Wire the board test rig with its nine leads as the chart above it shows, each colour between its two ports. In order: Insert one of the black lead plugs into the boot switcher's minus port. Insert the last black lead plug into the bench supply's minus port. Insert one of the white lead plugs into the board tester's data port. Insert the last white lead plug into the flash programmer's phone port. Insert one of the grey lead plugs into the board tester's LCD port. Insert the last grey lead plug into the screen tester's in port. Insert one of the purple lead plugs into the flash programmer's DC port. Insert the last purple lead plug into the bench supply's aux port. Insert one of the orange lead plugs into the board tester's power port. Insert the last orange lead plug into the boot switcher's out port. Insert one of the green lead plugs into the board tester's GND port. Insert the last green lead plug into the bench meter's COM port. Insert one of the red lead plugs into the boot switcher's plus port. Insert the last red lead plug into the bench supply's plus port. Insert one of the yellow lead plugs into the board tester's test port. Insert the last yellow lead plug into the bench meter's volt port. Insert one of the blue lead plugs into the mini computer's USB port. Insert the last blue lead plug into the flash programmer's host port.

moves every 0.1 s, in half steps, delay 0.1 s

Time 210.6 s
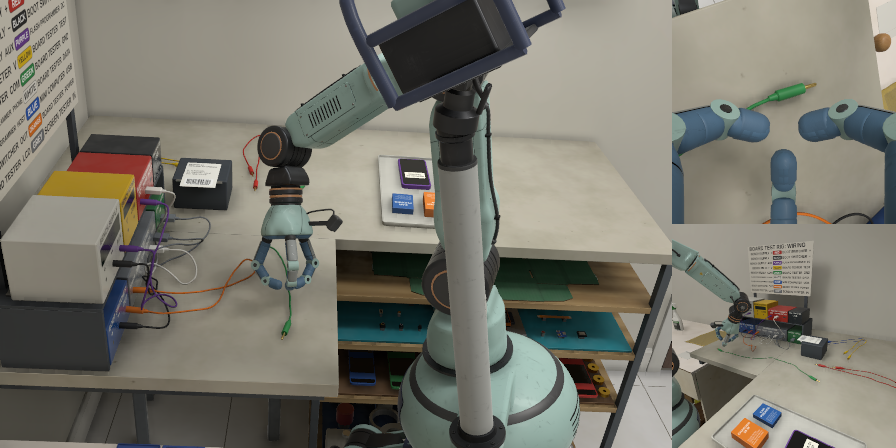C530 R491688517506584446420472447022t500481633i517509633m483509633e552583523

R499502503498510496500
hold
R500500500
hold
hold
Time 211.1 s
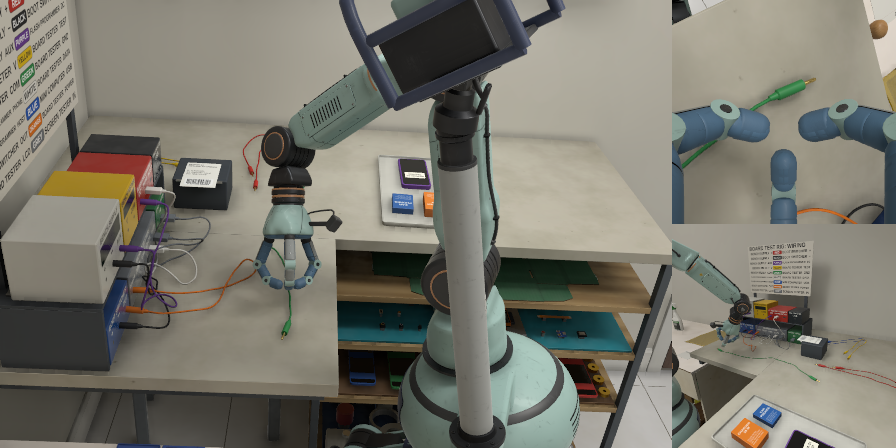C530 R491689517505584446417473451022t500481633i517509633m483509633e552583523

hold
R504518487500502500500
R506536472
R506546468500504500500
R506544472
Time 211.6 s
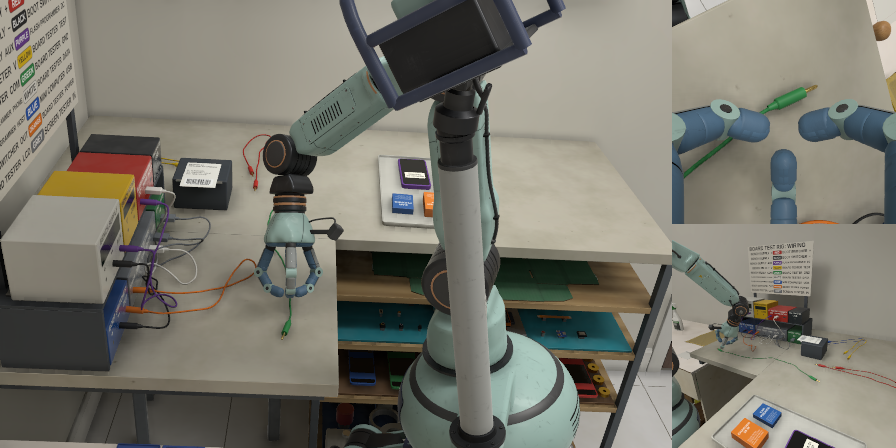C530 R492694513504584445417473451022t500481633i517509633m483509633e550584523

R504538480
R501530488
R500526496
R499522498
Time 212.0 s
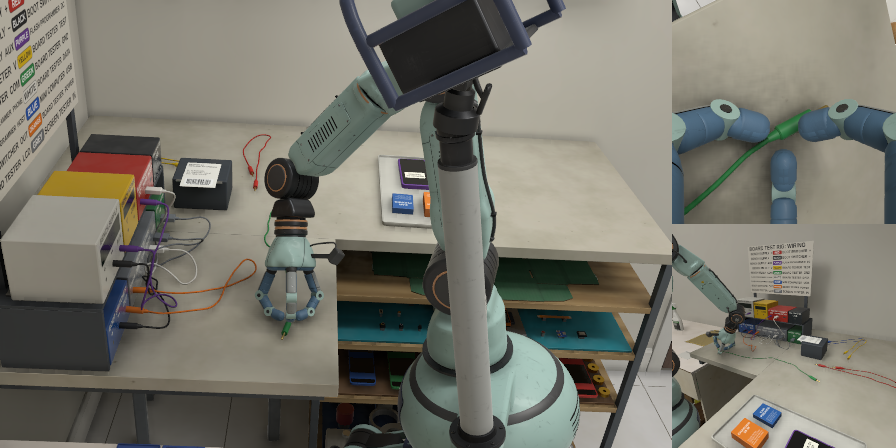C530 R493702509504584445416473452022t500481633i517509633m483509633e546585525

R499516498t500499501
Rt500498502
Rt500497502m498498501
Rt500496503
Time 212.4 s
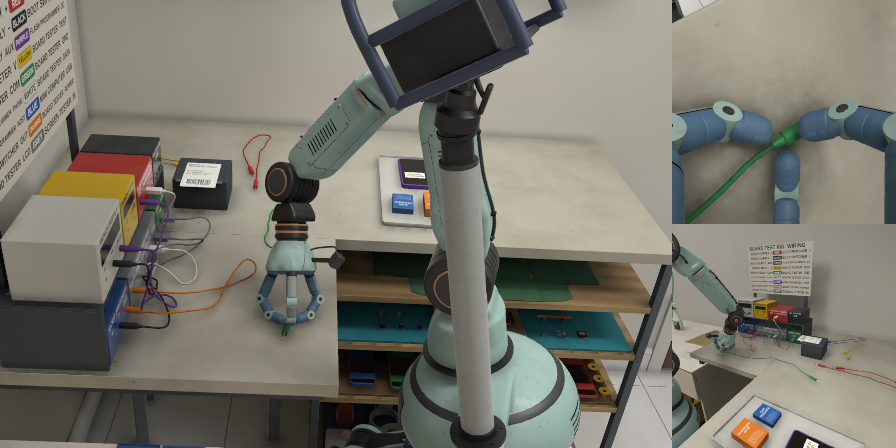C530 R493702509504584447416474453021t500483631i517509633m485511632e546585525

Rt500503503i495498500m502496501
Rt500504502
Ri495498500m503496501
R496514496t500504501i495497500m503496500
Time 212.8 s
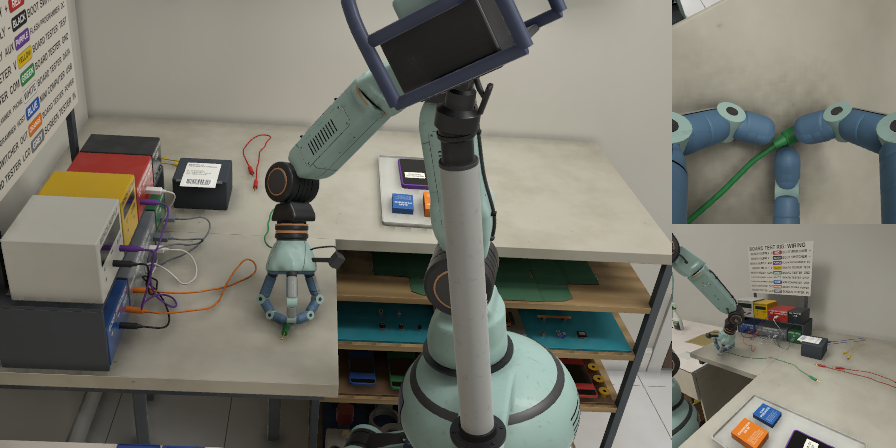C530 R493702509504585447416474452014t500486632i512508633m488510632e546585525

Rt500504501i496497500m503496500
Rt500504501i500499500m499498500
Rt500504500i499501500
R500514496498500501500t500502500
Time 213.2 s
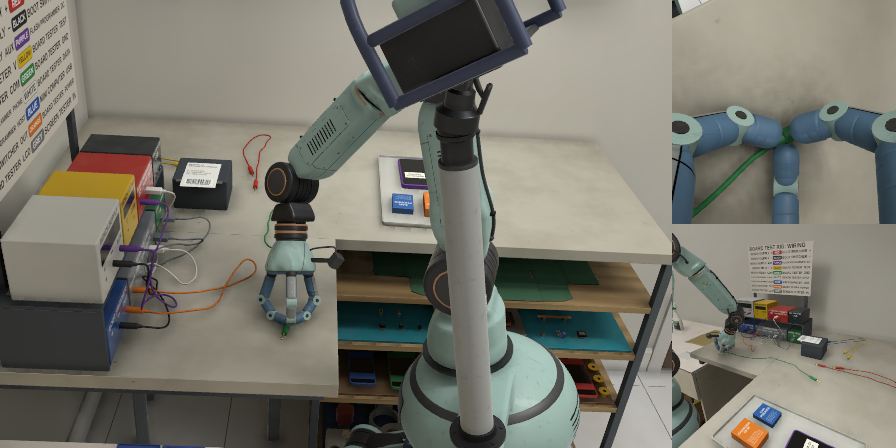C530 R493702509503584446416473452009t500491632i513506633m489508632e546585525

Rt500502498i494498497m504496497
hold
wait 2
Rt500502498i494498497m505495497
hold
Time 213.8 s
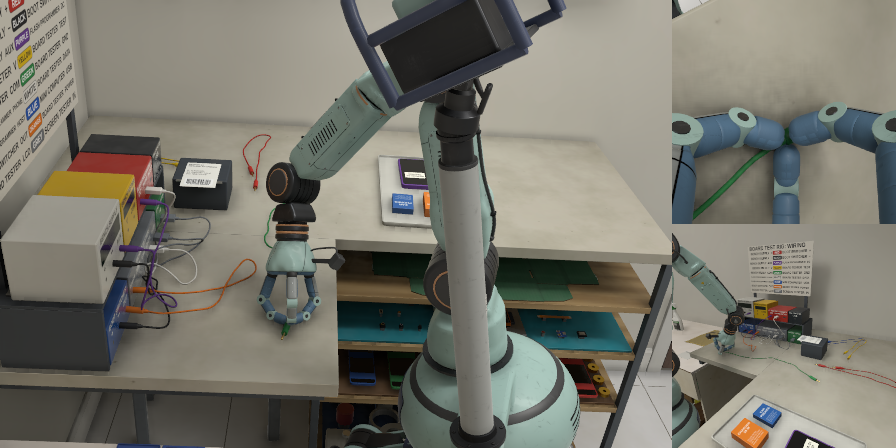C530 R493703509503584446416473453008t500491631i512505631m489508632e546585525

Rt500503498i493498497m506494496
hold
Rt500505497i493498497m507494495
Ri493498497m508493494
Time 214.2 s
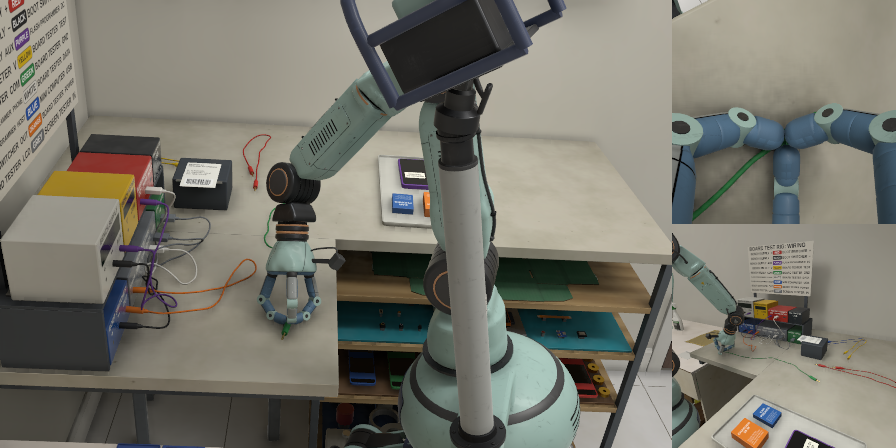C530 R493703509502584447416473453005t500491631i509504629m490508632e546585525

hold
R498506496t500505496i494497498m508493494
R498498496t500506496i494497497m508493494
R498488496
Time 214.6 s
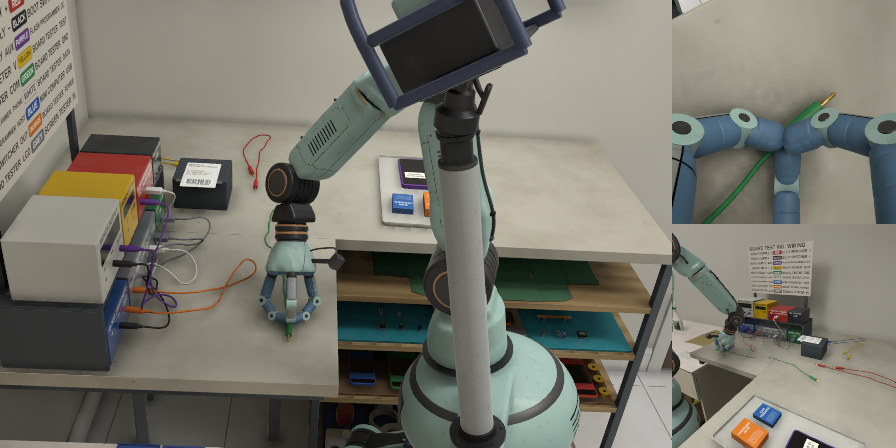C530 R492703509503584446416473453002t500492631i507503628m492507631e546585525

R499478498
R500470500t500505497i496498498m506494495
R500464500
R500462500
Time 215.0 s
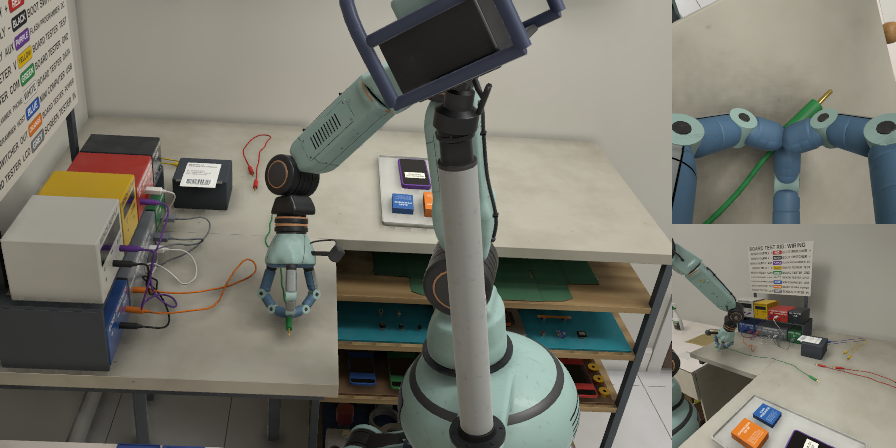C530 R492696509503584446416473453001t500492631i507504629m492507632e551584523

R500466500t500506497i495498498
R500480500
hold
hold
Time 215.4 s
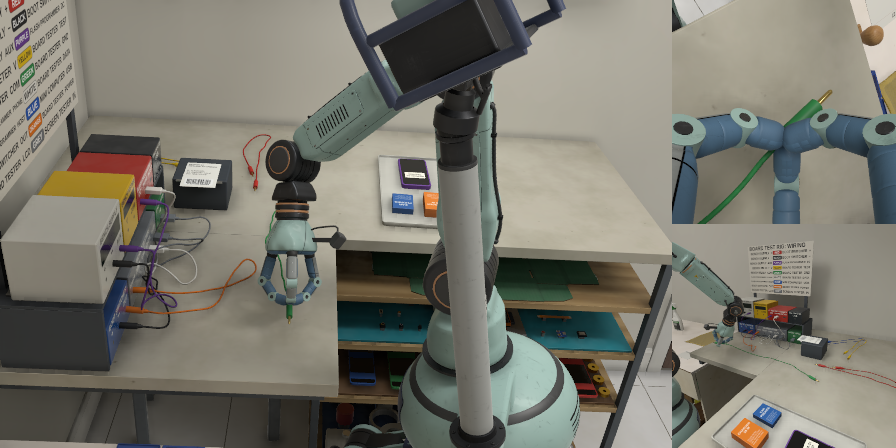C530 R492691509503584446416473453001t500492632i506504630m492507632e554583522

Rt500506496i495497497m507493494
R500498500
R498480501502506499500
R492464506504512498500
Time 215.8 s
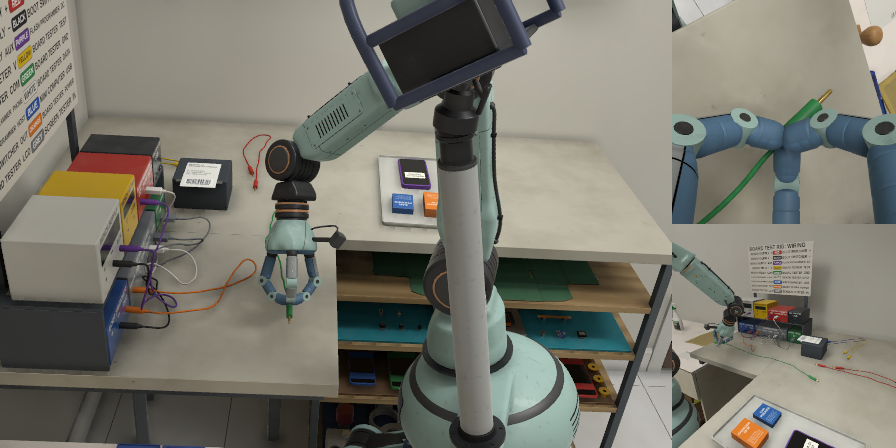C530 R492690509502584446415473454001t500492632i506504630m492507632e556583522

R471474523505528497500
R447492542508544494500
R434504551510556493500
R433508554509564496500t500507495i494496496m508493493
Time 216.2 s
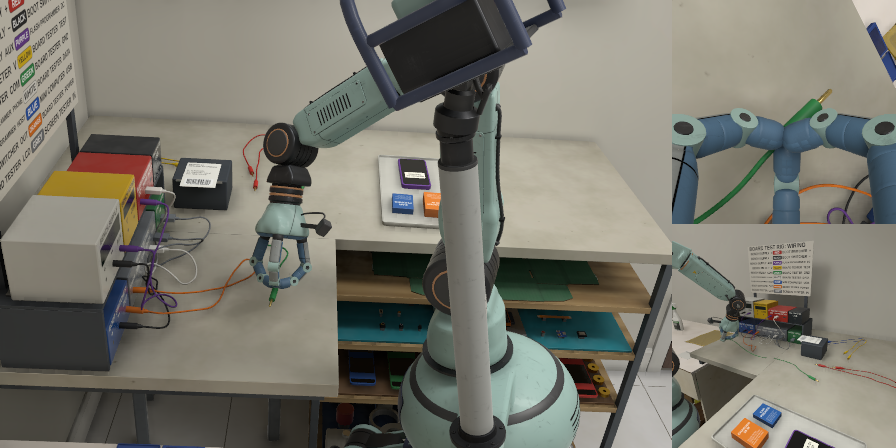C530 R482687517491587452404479480001t500492632i506504630m492507632e555583521

R437508552506566499500t500508495i493496495m509492492
R439510548504568498500t500509494i492495494m510492491
R439510548498570501500i491495493m511491490
R441508547496568504500
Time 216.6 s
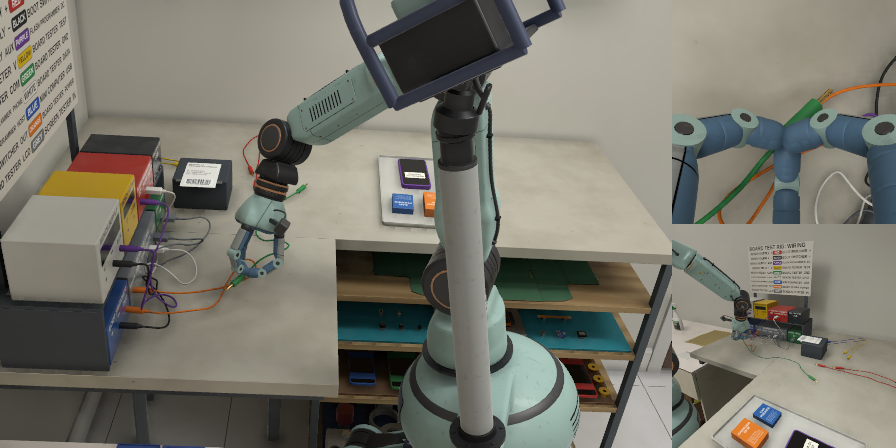C530 R468689528470588464406481529001t500492632i506504630m492507632e552583523

R441510547495566507500
R439510548491566509500
R436512550486564512500
R432514547484560513500
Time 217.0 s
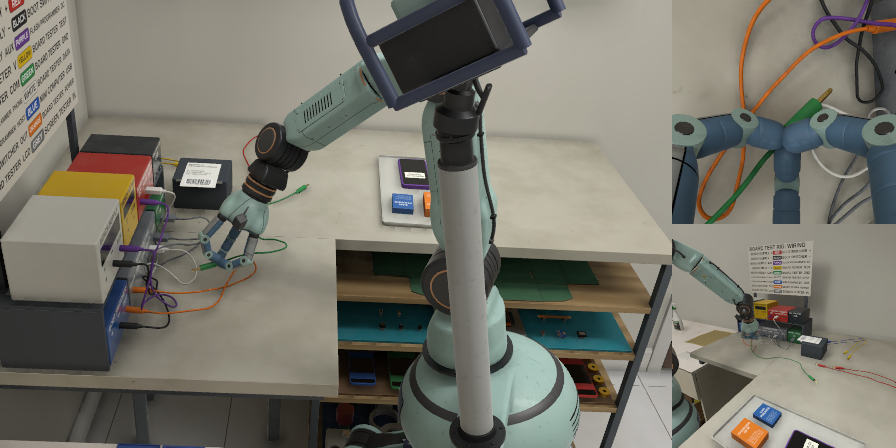C530 R453691539451584477433481572001t500492632i506504630m492507632e546585525

R433520531486550512500
R440524514487538511500
R451522504492522506500
R465516502497508504500
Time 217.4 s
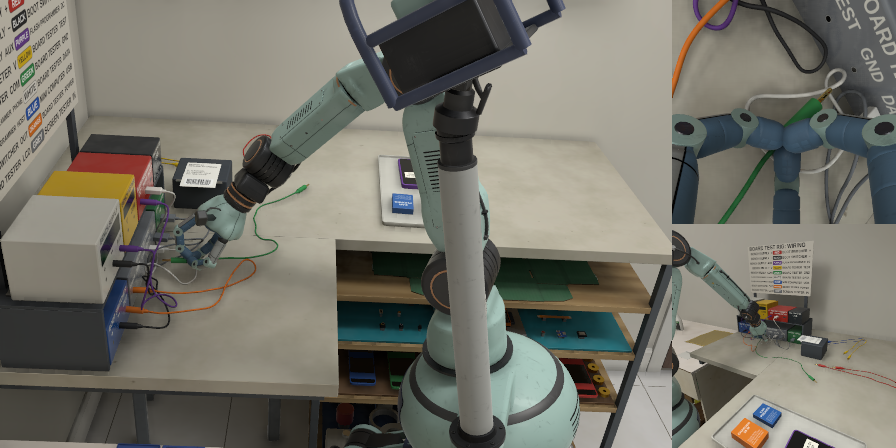C530 R440696544440579485457485589001t500492632i506504630m492507632e537588529

R482508500t500508495i493495495m509492492
Rt500507496i494496497m508493494
R499500498
Ri494496496m508493493
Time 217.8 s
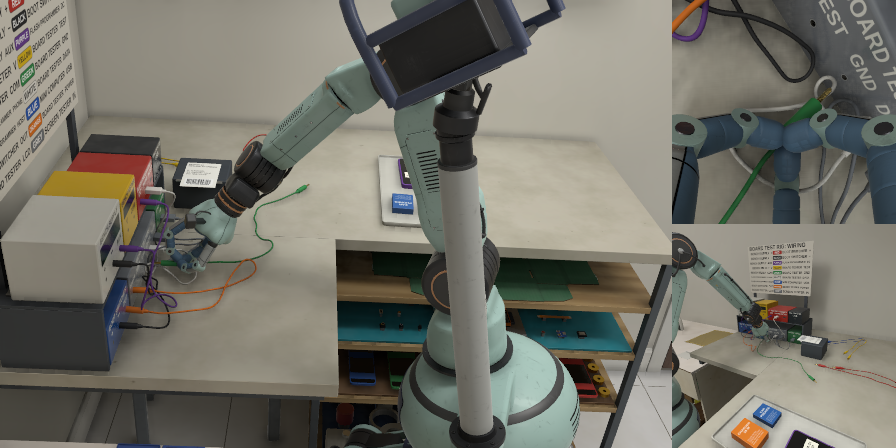C530 R438697544440578485458485590001t500492633i506504631m492507633e535588529

Rt500508495i493496495m509492492
R493498499500504500500t500508494
R486496498500506500500m510492491
R483496497500506500500t500509494i492495494
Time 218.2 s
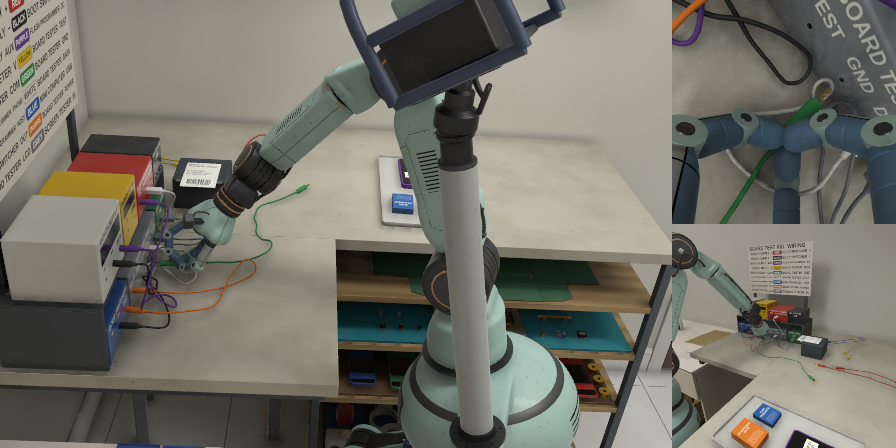C530 R436696544439578486460485590001t500493633i506504631m492507633e534589529

R485498496500506500500
R488500499
R495502503
R496504502
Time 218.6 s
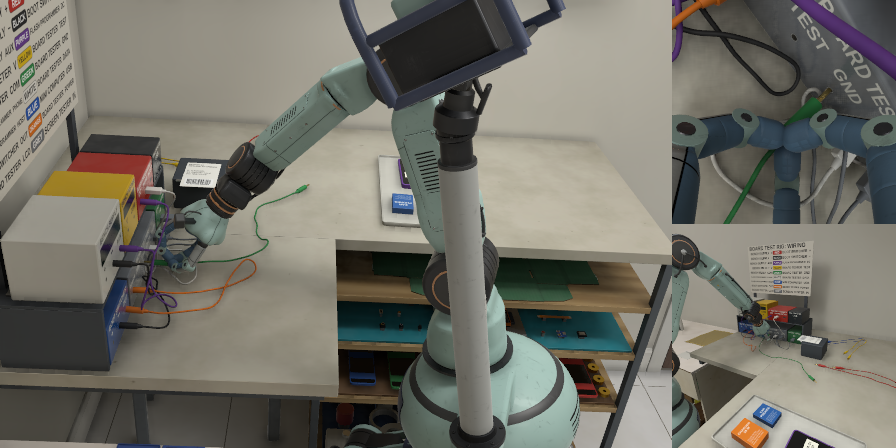C530 R433696544439578488463485591001t500493633i506504631m492507633e533589529

R496506502
R494504501
R494500501
R496498500
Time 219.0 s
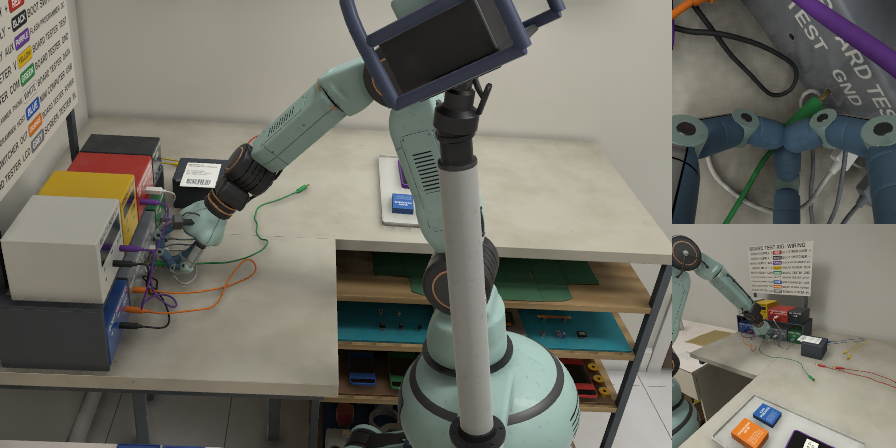C530 R433697544439578488463485591001t500493633i506504631m492507633e532590530

R495498498t500510493i491494493m511491490
R495498498t500511492i490494492m513490488
Rt500512491i489493490m514489487
hold
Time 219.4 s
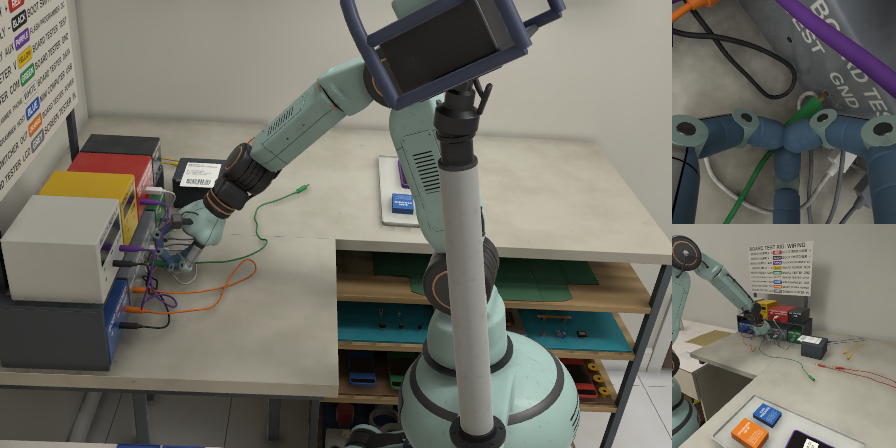C530 R432697544439578488463485591001t500493633i506504631m492507633e532590530

hold
R489500501t500516487i483490484m520486480
R484500499t500520483i479487478m523484474
R482500500m524484473
R480498501500500500500i479487478
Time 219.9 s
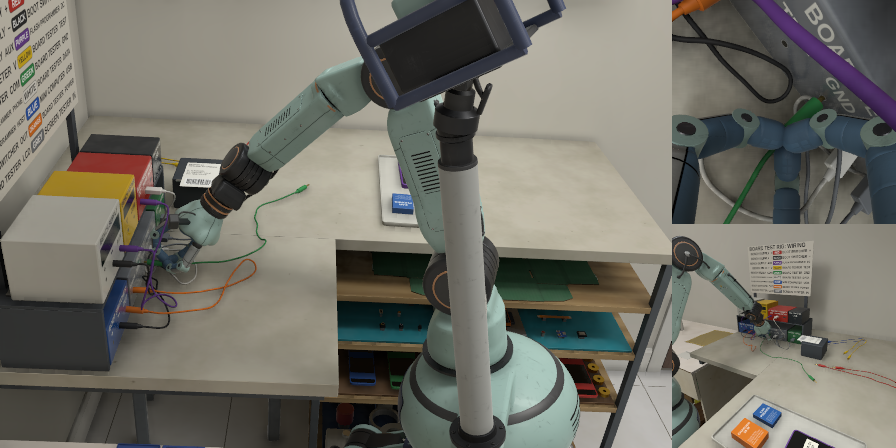C530 R431697544439578488463485592000t500493633i506504631m492507633e531590530

R475500499
R475502499
R481500498t500520483
hold
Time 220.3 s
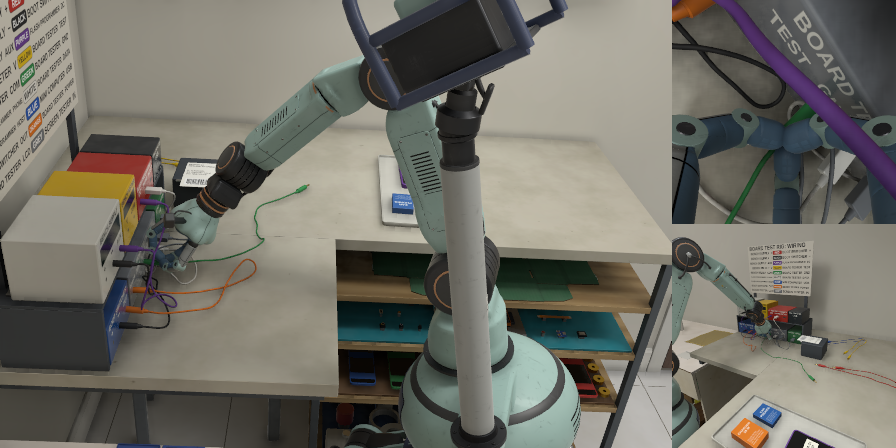C530 R429697544439579488463485592000t500493633i506504630m492507633e530591530

hold
R479500499
R479498497
hold
hold
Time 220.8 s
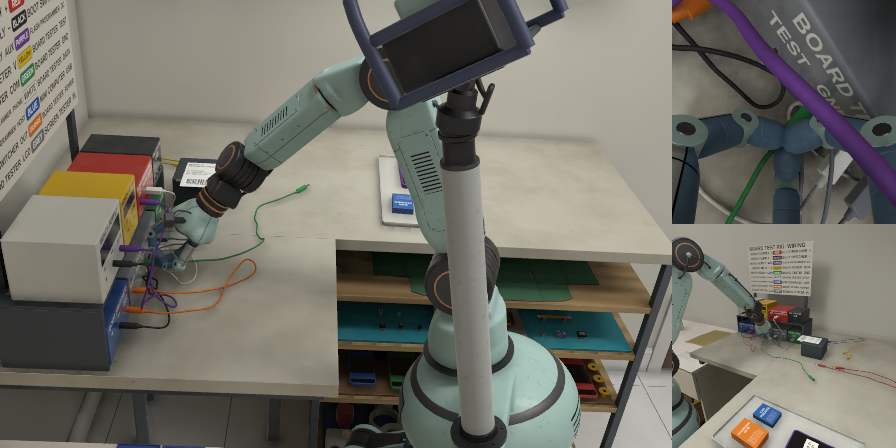C530 R429696544439579488463485592000t500493633i505504630m492507633e530591530

R478504500
R479508502
hold
Rm524484473
